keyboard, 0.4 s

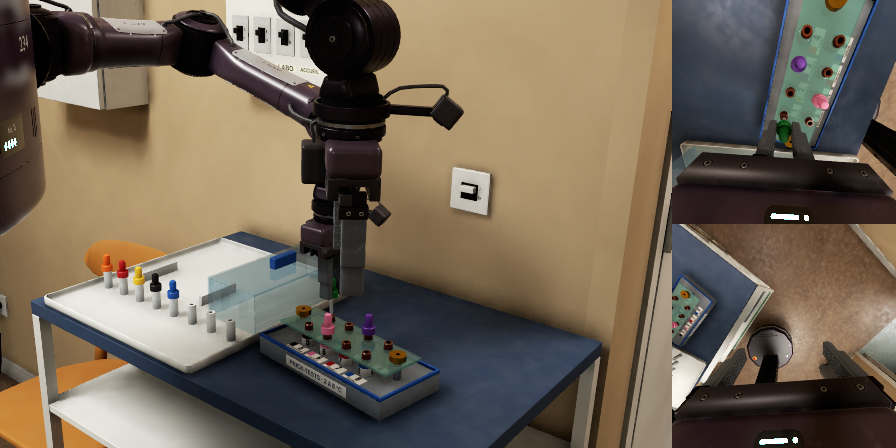R 16 265 699, 0 100 0, 5 0 -100, 110. L 3 504 1185, 0 100 0, -62 0 -79, 20. Base. Camera 620, 1 31 95, 100 -2 0

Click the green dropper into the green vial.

L> f31 s1 x20
